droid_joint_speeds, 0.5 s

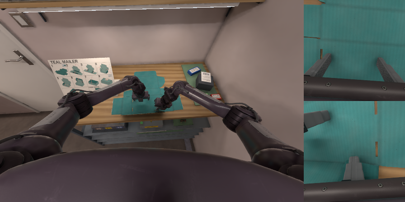R joints 49 23 -71 72 -61 -20 115, 495 -24 30, 5 34 -94, 11 -94 -34, 0. L joints 55 19 -78 60 -56 -37 121, 580 106 17, 27 3 -96, 12 -99 0, 100. Torso joints 915. Base. Head 3 58. Camera 122 3 732, 53 2 -85, 4 -100 0

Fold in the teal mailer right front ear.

[0.17, -0.13, -0.04, -0.28, 0.12, -0.15, -0.16, 1.00, 0.00, 0.00, 0.00, 0.00, 0.00, 0.00, 0.00, 0.09, -0.001, 0.000, 0.000, 0.000, 0.00, 0.00]
